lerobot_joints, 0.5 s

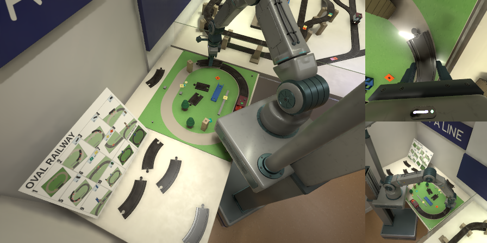R joints 5 59 0 88 0 33 -68, 626 -44 832, 0 0 -100, 89 -45 0, 51. Torso joints 612. Base. Camera -109 516 1617, 45 -23 -86, -43 -90 2
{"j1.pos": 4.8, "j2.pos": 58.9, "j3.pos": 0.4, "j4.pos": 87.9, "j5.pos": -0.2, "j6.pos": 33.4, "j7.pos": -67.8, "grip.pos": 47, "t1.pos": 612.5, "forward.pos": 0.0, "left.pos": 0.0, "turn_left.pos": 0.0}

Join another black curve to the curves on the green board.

{"j1.pos": 4.6, "j2.pos": 60.1, "j3.pos": 0.4, "j4.pos": 87.4, "j5.pos": -0.4, "j6.pos": 32.7, "j7.pos": -67.8, "grip.pos": 39, "t1.pos": 612.5, "forward.pos": 0.0, "left.pos": 0.0, "turn_left.pos": 0.0}
